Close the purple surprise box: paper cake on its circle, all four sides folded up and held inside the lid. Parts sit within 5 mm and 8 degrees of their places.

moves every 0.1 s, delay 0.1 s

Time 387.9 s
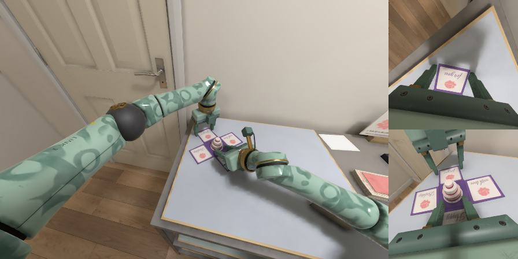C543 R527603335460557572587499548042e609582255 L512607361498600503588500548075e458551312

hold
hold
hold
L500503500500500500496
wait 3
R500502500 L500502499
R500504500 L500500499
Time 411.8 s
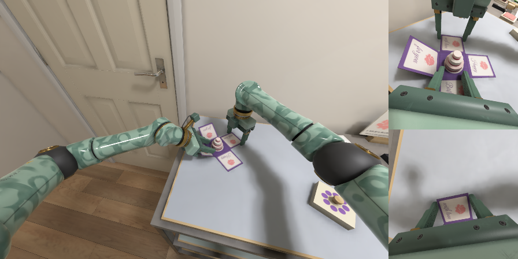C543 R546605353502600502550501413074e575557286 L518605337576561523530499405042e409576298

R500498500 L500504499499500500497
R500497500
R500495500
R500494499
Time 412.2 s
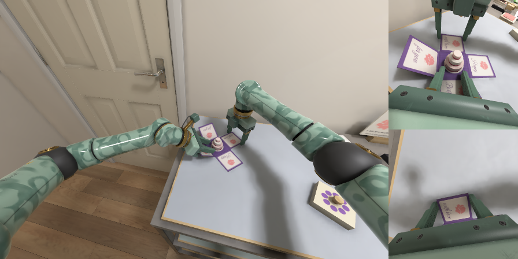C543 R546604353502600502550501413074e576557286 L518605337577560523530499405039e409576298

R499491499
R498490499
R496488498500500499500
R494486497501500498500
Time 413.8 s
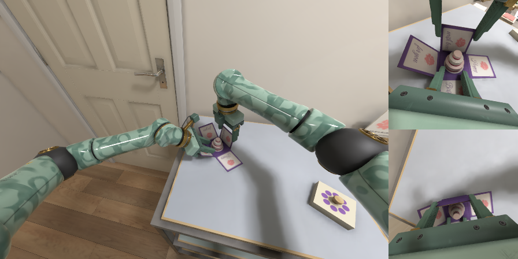C543 R534592346518598510550500413074e573550288 L518605337577560523530499405039e409576298

hold
hold
hold
hold
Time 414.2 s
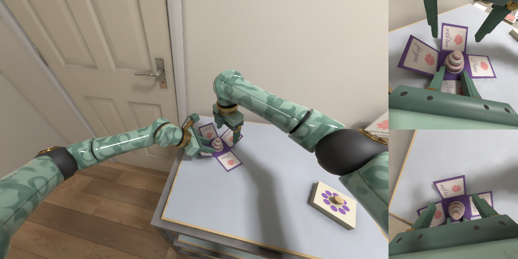C543 R533592346517598510550500413087e573550288 L518605337577560523530499405039e408576298

hold
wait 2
R500501501
hold
R500500500
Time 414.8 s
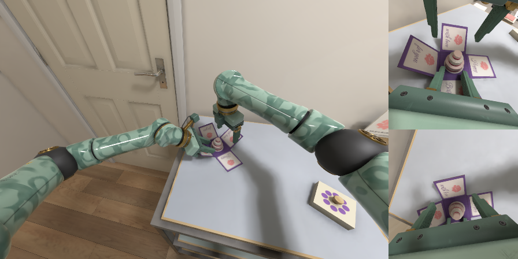C543 R534592346517598510549500413087e573550288 L518605337577560523530499405039e409576298

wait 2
R501494497500497500500
R501490494499492501496
R501492491498487501500
R501497489497484500500
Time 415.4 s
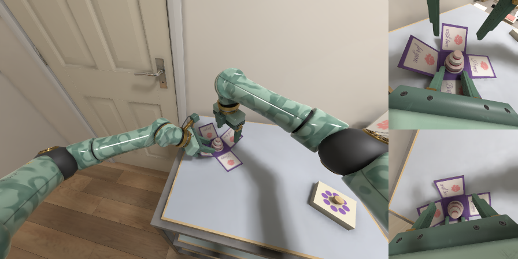C543 R534590345516598511554500416083e575549288 L518605337577560523530499405039e409576298

R501500488497482500500
R501501488497482501500
R502502488497482501500e510511496
R502502488497482501500
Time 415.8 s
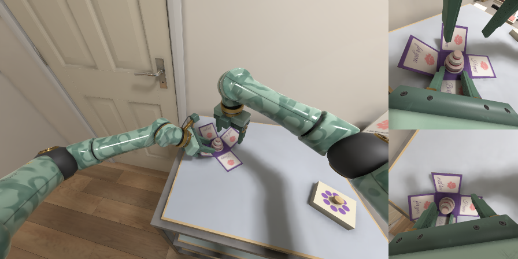C543 R534590339512599511576497435083e581553286 L518605337577560523530499405039e408576298

R501503488496482501500
R501502488497482501500
R501503487497482500500
R502503487497482500500
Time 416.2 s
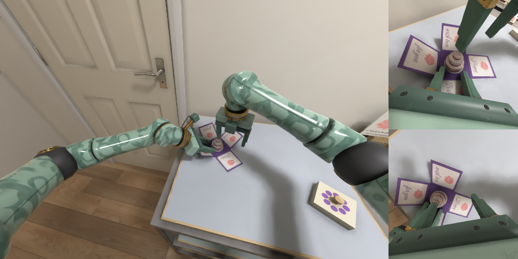C543 R535591334509599509591496458083e585556284 L518605337577560523530499405039e408576298

R501503488497482501500
R501503488496482501500
R501503488496482501500
R501503488497482501500
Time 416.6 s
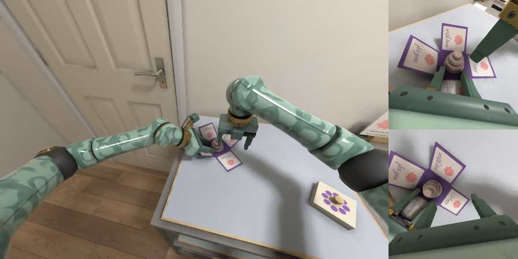C543 R535592329506600507598495481083e587558282 L518605337577560523530499405039e408576298

R502505489497482500500e507504496
R502506489497481500500e506503496
R501506490497482501500e504507496
R501506490497482501500
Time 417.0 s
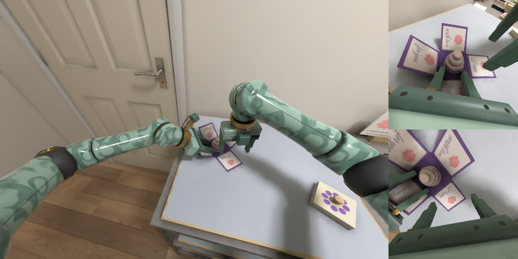C543 R536594324504600503599496513083e590561280 L518605337577560523530499405039e408576298

R501508491497482501500e504506496
R501508492497482501500e505503497
R501509492497483501500
R501509493497484500500
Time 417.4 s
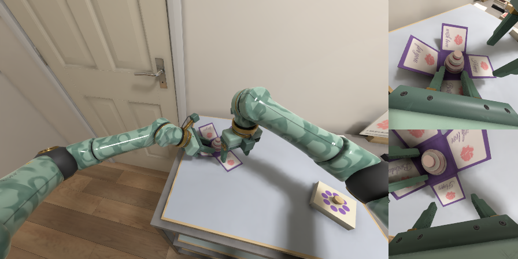C543 R537598320502600500592498539083e592564279 L518605337577560523530499405039e408576298

R501505496498490500500
hold
hold
hold
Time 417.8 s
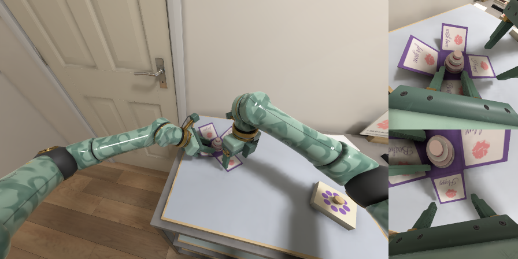C543 R537600318502600498587499549083e592565278 L518605337577560523530499405039e408576298

hold
R499508499 L500501500500501499500
R498516499500501500500 L499499500501502497500
R498518499 L499499500501501497500
R499513499 L500499499
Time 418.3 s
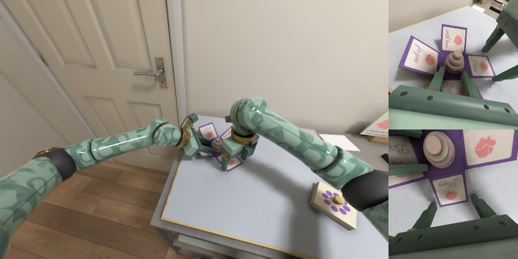C543 R536605318502600498587499549083e591569277 L518605337579557523528499404039e407577296

R500507499
hold
R500505499500500499496
hold
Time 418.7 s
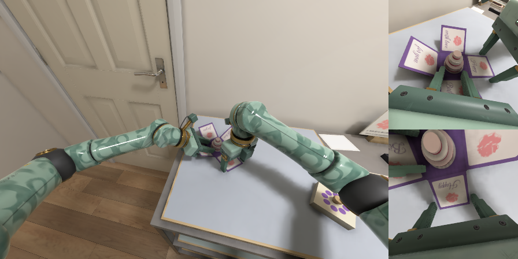C543 R536606318501600498587500549082e591570276 L518605337579557523529499404039e407577297

R501505499499500499496
hold
R501505499500500499496
hold
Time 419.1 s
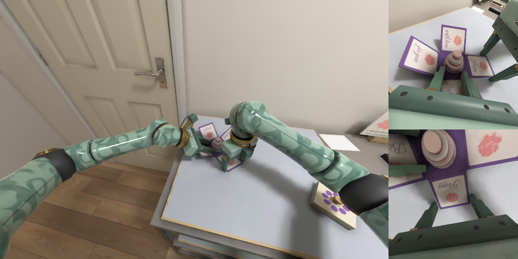C543 R536606318501600498587500549074e591570276 L518605337579557523528499404039e407577297

R501505500499500499496
R501505500499500499500
hold
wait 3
R501502499 L500502500
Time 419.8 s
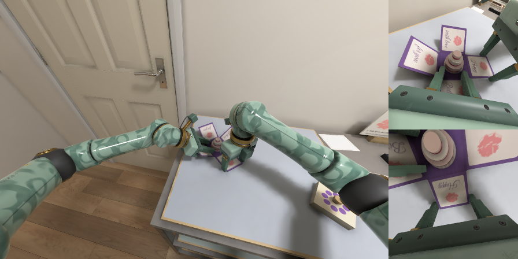C543 R536606318501600498587500549074e591570277 L518605337579557523528499404039e407577297

R500500499 L500504500
R500499499 L500504500
R500498499500500500500
R500496500
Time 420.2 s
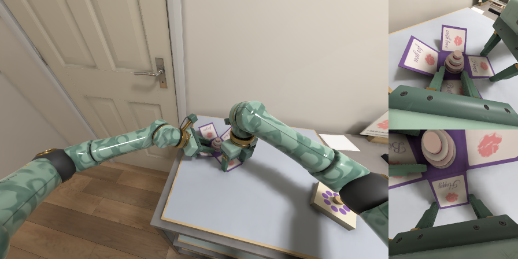C543 R536605318502600498588500548074e591570277 L518605337579556523528499404039e407577296

R500493500
R500491501
R499489502
R498487504
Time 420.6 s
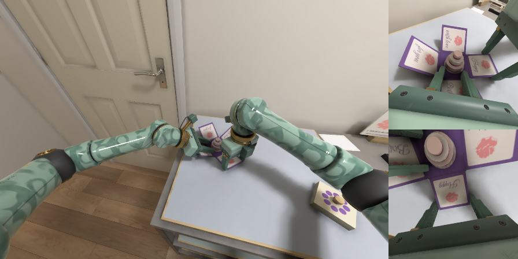C543 R536603318501600497588500548074e591568277 L518605337579556523529499404039e407577296

R497487506
R496487508499500499500
R494487510
R493488512499500499500
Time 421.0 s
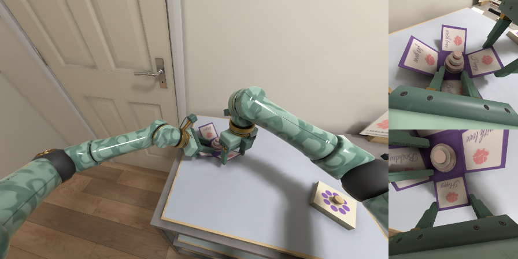C543 R534596322502600496588500548074e588561281 L518605337579556523528499404039e407577297

R493491513499500499500e488485509
R492493514499500499500e486486508
R492495514499500499500
R494498511
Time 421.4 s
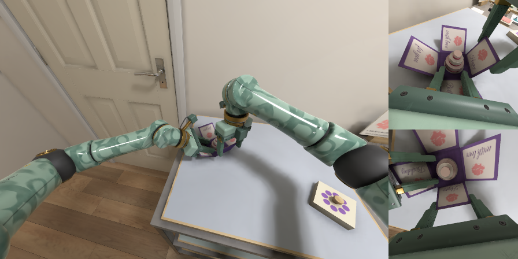C543 R531593327504600494588500548074e582556285 L518605337579556523528499404039e407577296

R496500507499499500500
R498500504
R498500502500500500512
hold
